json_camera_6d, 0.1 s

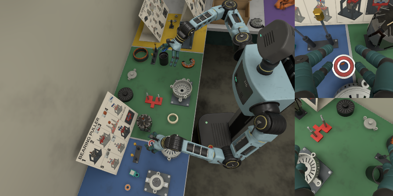R 125 -269 1222, -51 63 58, -43 -77 47, 112, tips 19 -80 123, 19 80 123, -19 80 122, -19 -80 122. L 17 262 1100, -56 16 81, 35 -84 41, 37, tips 19 27 131, 19 -26 131, -19 -29 132, -19 29 132. Base. Camera 1198, -12 -46 -88
{"right": {"position": [0.125, -0.269, 1.222], "rotation": [-0.746, 0.014, -0.666, -0.431, -0.772, 0.466], "gripper": 0.112, "thumb": [0.019, -0.080, 0.123], "index": [0.019, 0.080, 0.123], "middle": [-0.019, 0.080, 0.122], "ring": [-0.019, -0.080, 0.122]}, "left": {"position": [0.017, 0.262, 1.100], "rotation": [-0.750, -0.513, -0.417, 0.349, -0.843, 0.408], "gripper": 0.037, "thumb": [0.019, 0.027, 0.131], "index": [0.019, -0.026, 0.131], "middle": [-0.019, -0.029, 0.132], "ring": [-0.019, 0.029, 0.132]}, "base": [0.000, 0.000, 0.000]}

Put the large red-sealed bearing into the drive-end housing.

{"right": {"position": [0.125, -0.269, 1.222], "rotation": [-0.745, 0.013, -0.666, -0.431, -0.773, 0.466], "gripper": 0.112, "thumb": [0.019, -0.080, 0.122], "index": [0.019, 0.080, 0.122], "middle": [-0.019, 0.080, 0.122], "ring": [-0.019, -0.080, 0.122]}, "left": {"position": [0.045, 0.204, 1.108], "rotation": [-0.726, -0.565, -0.392, 0.435, -0.819, 0.374], "gripper": 0.037, "thumb": [0.019, 0.027, 0.131], "index": [0.019, -0.027, 0.131], "middle": [-0.019, -0.019, 0.130], "ring": [-0.019, 0.020, 0.130]}, "base": [0.000, 0.000, 0.000]}
